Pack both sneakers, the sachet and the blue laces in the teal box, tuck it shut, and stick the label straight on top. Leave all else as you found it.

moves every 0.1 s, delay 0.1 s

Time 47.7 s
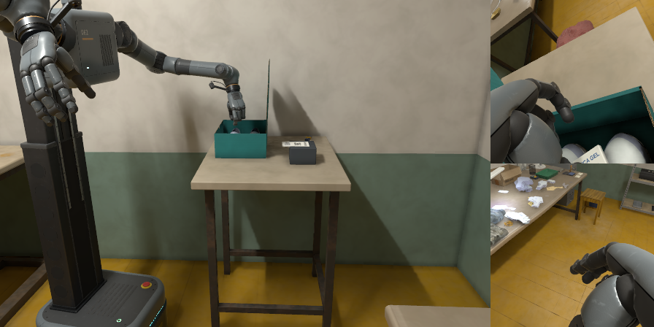C517 R425519426549587510503511401096t517487622i529606623m506607625r482607621e324457488 L482585683500598518465483592030t517485608i527422609m506456575r487460567e394520719

L453509474497501499500
L455516475497501500500
L457521476497502500500
L458525476
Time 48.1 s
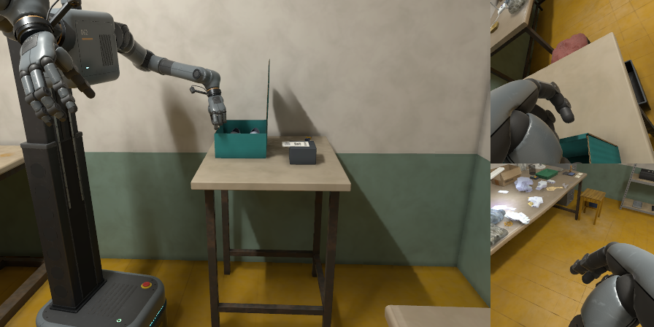C517 R425519426549587510503510401096t517487622i529606623m506607625r482607621e324457488 L462589672502599514466487593030t517485608i527422609m506456575r487460567e378518724

L458527476498502500500
L459527477497502500500
L459528478497502500500
L459529479497502500500
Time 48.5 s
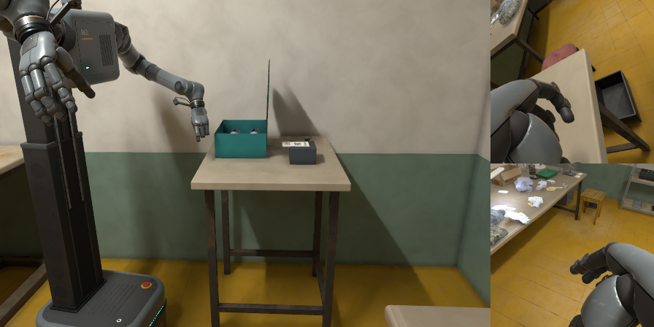C517 R425519426549587510503510401096t517487622i529606623m506607625r482607621e324457488 L441602661502599510469491595030t517485608i527422609m506456575r487460567e364521723

L459529479497502500500
L459530479498502500500
L459530480498502500500
L459529480498502501500e475511487
